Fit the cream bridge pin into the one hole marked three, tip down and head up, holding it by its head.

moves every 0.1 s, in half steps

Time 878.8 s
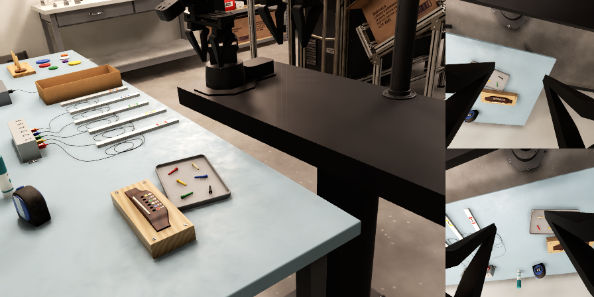C527 R489560481500600502559502419066 L529545444502600499558498418066

R499482498496500501500 L502480499502500506500
R498484497493510498500
R494484495489524496492
R485500486487548490500
R475526476488570484492
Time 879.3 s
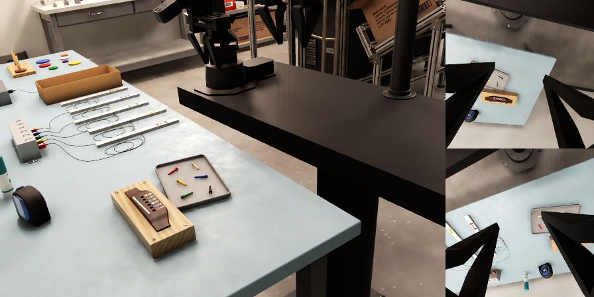C527 R488562480503600500546498411050 L529545444502600499558498418066

R468546464489586478500
R464560455491594477493
R463568450491596474500
R463568447493598473492
R463568447493596473500
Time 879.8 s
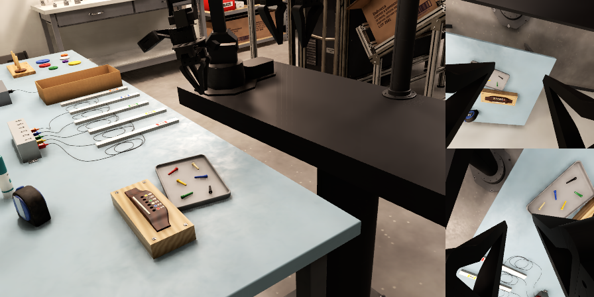C527 R482575471516598489481492402035 L529545444502600499558498418066

R463570447494596475492
R466574448495594474500
R469578448495594474497
R470580453497588475500
R472580459497578480500
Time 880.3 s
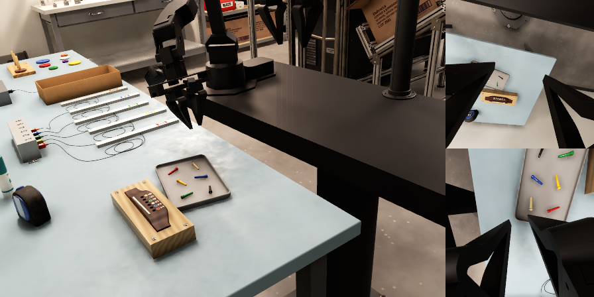C527 R476591462521595476425500434024 L529545444502600499558498418066

R479570468498558484500
R484558479497534490500
R490540487
R492522493
R494508495497504500500
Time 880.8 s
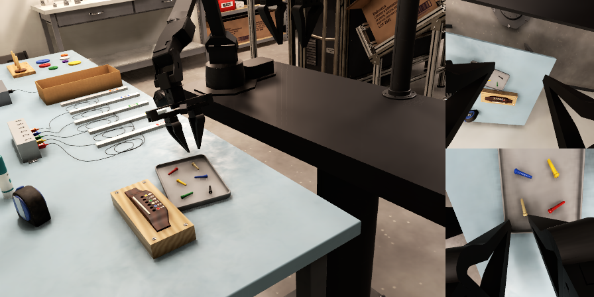C527 R474603459521594472414505450024 L529545444502600499558498418066

hold
hold
hold
R495492496497502500492
R490496490496500501500
R488502484
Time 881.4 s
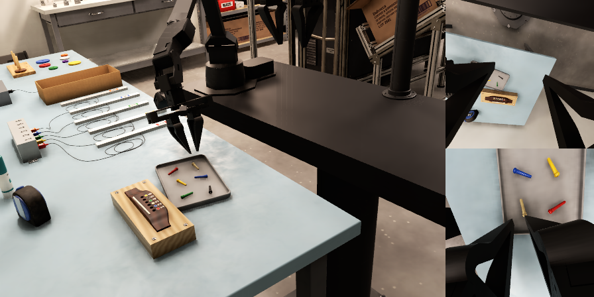C527 R474604459521594472414504450016 L529545444502600499558498418066

R484508479494500502500
R485508476
R487510480
R490510487496500501500
R493506490
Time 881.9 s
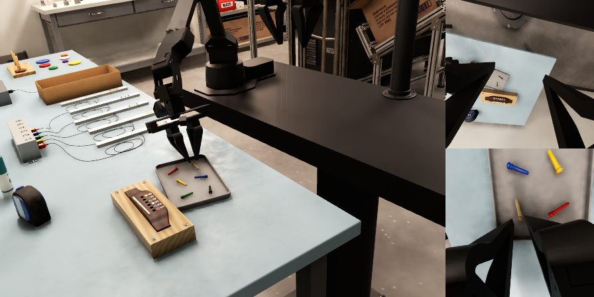C527 R473609457521594472414504450016 L529545444502600499558498418066

R492500493
R492492493496502501500
hold
R494492495
hold
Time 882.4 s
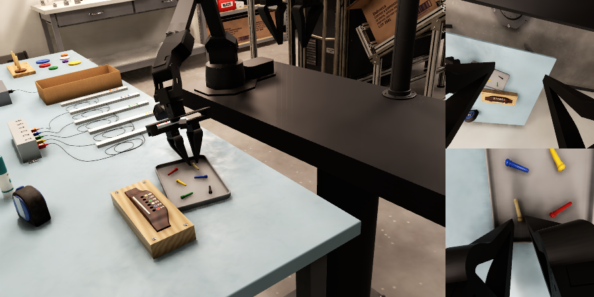C527 R473610457521594472414504449016 L529545444502600499558498418066

R494492495497502500497
hold
R495492496497502500497
hold
R495492496498500501497
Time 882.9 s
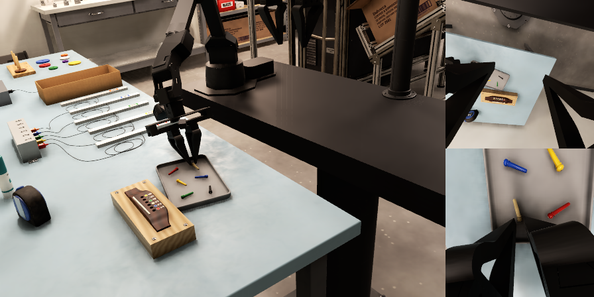C527 R473610457521593471414504450007 L529545444502600499558498418066

hold
hold
hold
R497470490494500502497
R498450484490500503500
R498434481
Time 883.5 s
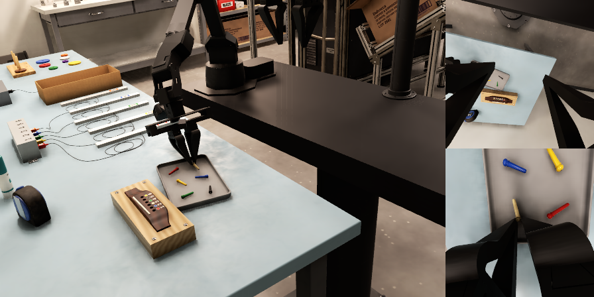C527 R473610457521593472414504450006 L529545444502600499558498418066

R497420480
R497408475
R497410475
R496422478
hold
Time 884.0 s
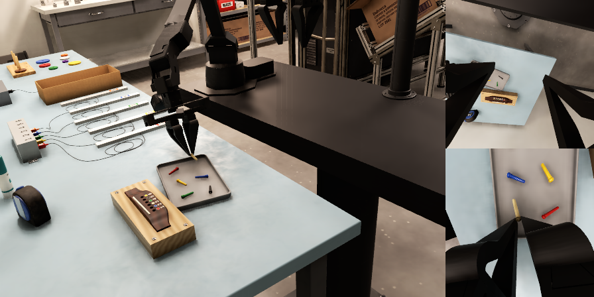C527 R473603456521593472414504450006 L529545444502600499558498418066

hold
hold
R498442481488490514500
R498436477488478524500
R497434465490462540500
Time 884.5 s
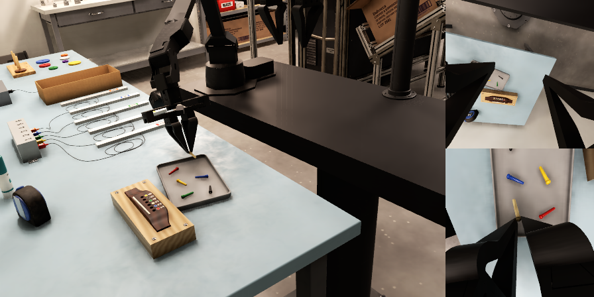C527 R472602456519594472415501447006 L529545444502600499558498418066

R495438454489448553500
R489438438490440564500
R485444429492434573500
R482448422494432576500
R478446417496430578500
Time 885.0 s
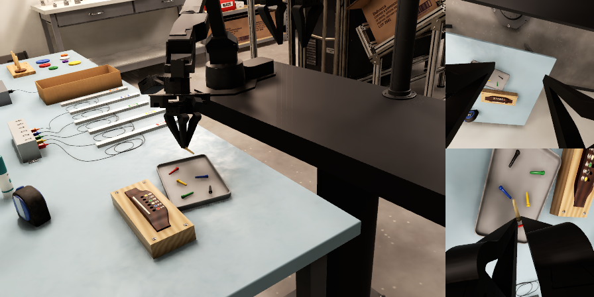C527 R470595447491595472449471419006 L529545444502600499558498418066

R476446413496432578500
R475446409496434578500
R475450406497434580500
R476452401498436581500
R476456401499436583500
